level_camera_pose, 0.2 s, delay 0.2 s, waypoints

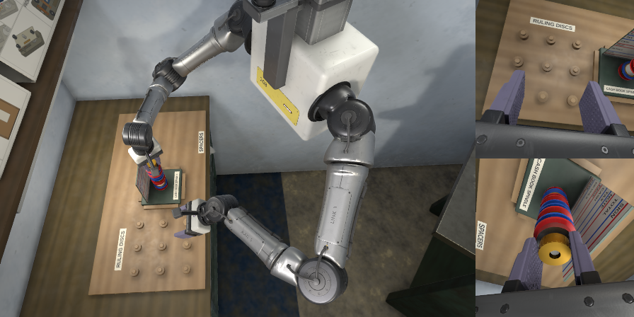R -313 997 573, 0 100 0, -78 0 -63, 34. L -181 981 344, -76 64 -4, -5 0 100, 66. Base. Camera 2068, 0 86 51, 100 1 0
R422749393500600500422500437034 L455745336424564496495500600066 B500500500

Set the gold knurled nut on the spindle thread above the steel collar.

R422749393500600500403500474044
